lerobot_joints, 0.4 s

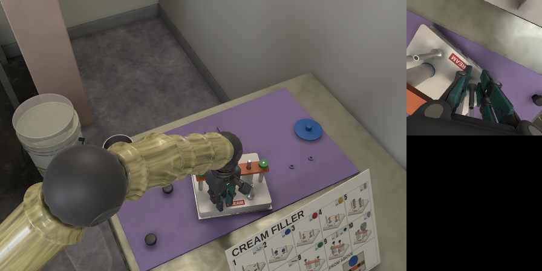R joints 139 18 7 96 -26 -46 112, 790 -321 81, 0 0 -100, -98 18 0, 21. Torso joints 520. Base. Camera 306 -736 1132, 45 45 -77, 71 -70 0
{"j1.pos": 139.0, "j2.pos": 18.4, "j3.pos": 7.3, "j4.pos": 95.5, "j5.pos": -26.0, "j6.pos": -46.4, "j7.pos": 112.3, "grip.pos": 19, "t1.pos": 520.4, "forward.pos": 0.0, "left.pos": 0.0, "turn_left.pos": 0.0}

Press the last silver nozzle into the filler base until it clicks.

{"j1.pos": 138.0, "j2.pos": 18.3, "j3.pos": 7.1, "j4.pos": 95.6, "j5.pos": -26.0, "j6.pos": -45.3, "j7.pos": 112.2, "grip.pos": 0, "t1.pos": 520.4, "forward.pos": 0.0, "left.pos": 0.0, "turn_left.pos": 0.0}
